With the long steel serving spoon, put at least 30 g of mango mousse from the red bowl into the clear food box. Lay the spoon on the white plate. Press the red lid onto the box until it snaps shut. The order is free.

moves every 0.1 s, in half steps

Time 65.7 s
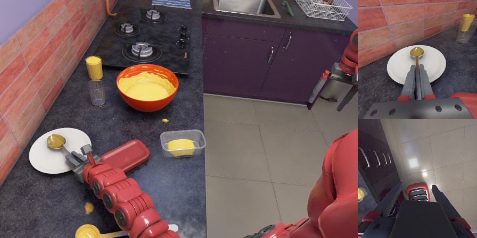C545 R633630410500600499593500463080e649566364 L422679380432538562567500574011e501653299

hold
hold
L502498499499500498523
hold
hold
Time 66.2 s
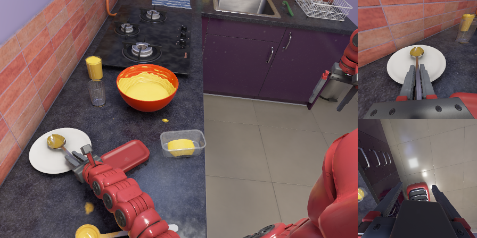C545 R633630410500600499593500463080e649566364 L422679380432538562567500574014e501653299

L502496499500500500500
hold
hold
hold
hold
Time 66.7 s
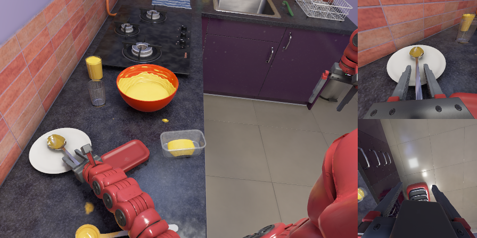C545 R633630410500600499593500463080e649566364 L422679380432539562567500574034e501653299

L500496497
R502490496e498490501 L500488497e497488500
R502476496e498478501 L500476497e497476500
R503458497e498462501 L502458499e498460501
R502442499e498448501 L500442497e498448501
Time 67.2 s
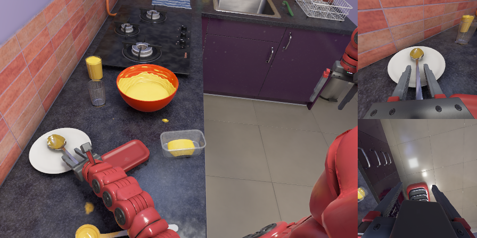C545 R633628410500600499593500463080e649563363 L422677380432539562567500574034e500650298

R500432497e497438503 L500430497e498440501
R500434497e497438503 L500432497e498440501
R502436496e498440501 L502436499e500442503
R503442497e498444501 L502442499e500446503
R503446497e498448501 L502444499e500448503
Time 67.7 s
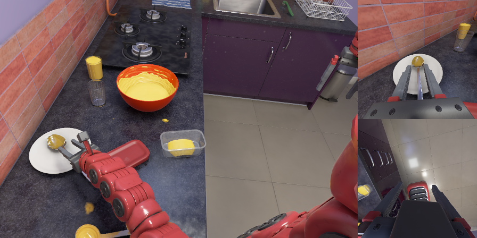C545 R633615410500600499593500463080e649552364 L422664380432539562567500574034e500639298

R503448497e498450501 L502446499e500450503
R500450497e498450501 L502448499e503452503
R500450497e498450501 L502448499e503450503
R502448499e498448501 L502446499e503448503
R503446497e498448501 L502446499e503448503
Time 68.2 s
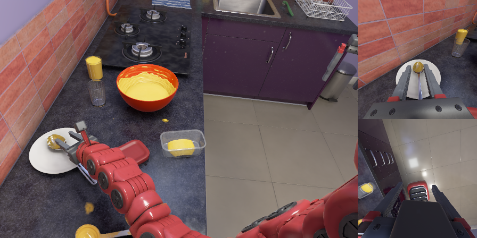C545 R633607410500600499593500463080e649542364 L422656380432539562567500574034e500630298

R503444497e498446501 L503444497e500448503
R502448496e498450501 L502446496e500450503
R502448496e498450501 L500448497e500450503
R502450496e498452501 L500450497e501450504
R502456499e498452501 L502456499e504452507
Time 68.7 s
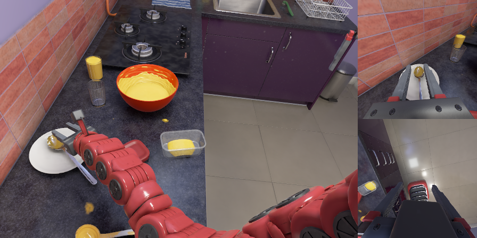C545 R633596410500600499593500463080e649533363 L422645380432539562567500574034e500620298

R502470499e498464501 L502468499e505464506
hold
hold
hold
hold
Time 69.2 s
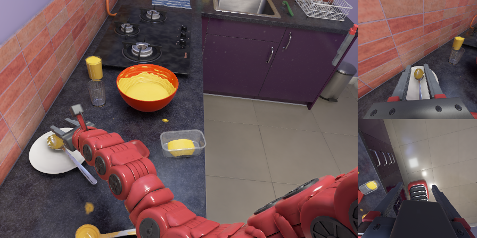C545 R633592410500600499593500463080e649528363 L422642380432539562567500574034e501615298

L502498496500498497492
R502496496 L506500495500494494500
L509506492499488487500e503494513
L513512491498480480500
L518516490499474474500
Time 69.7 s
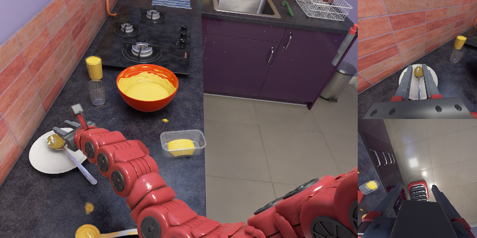C545 R633592410500600499593500463080e649528363 L423643379431543558563496577026e501615300

L522518489499468469500
L526520488499466466500
L529522485500464463500
L534526484498464462500
L536524484500464463500
